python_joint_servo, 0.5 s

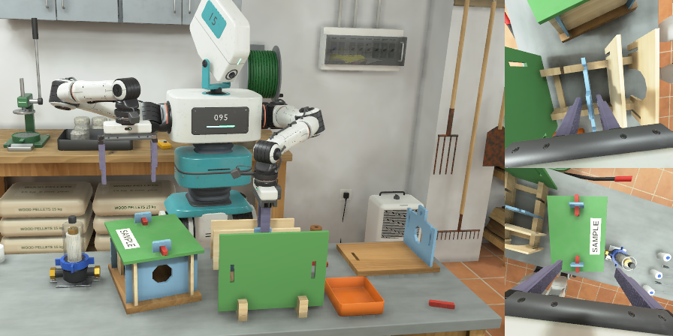R joints 132 62 -115 103 -69 98 -141, 419 -335 1111, 0 0 -100, 0 -100 0, 128. L joints 97 4 -105 56 105 -82 -48, 567 31 956, 0 0 -100, -99 12 0, 36. Torso joints 391. Base. Camera 1951 -443 1592, -92 29 -28, 29 96 4
right.servo_j([2.307, 1.077, -2.005, 1.798, -1.198, 1.717, -2.467])
right.gripper.move(0.128)
left.servo_j([1.700, 0.072, -1.838, 0.971, 1.825, -1.437, -0.831])
left.gripper.move(0.036)
torso.move(0.391)
base.move(0.000, 0.000, 0.000)

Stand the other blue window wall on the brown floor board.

left.servo_j([1.694, 0.071, -1.843, 0.977, 1.815, -1.428, -0.832])
left.gripper.move(0.000)
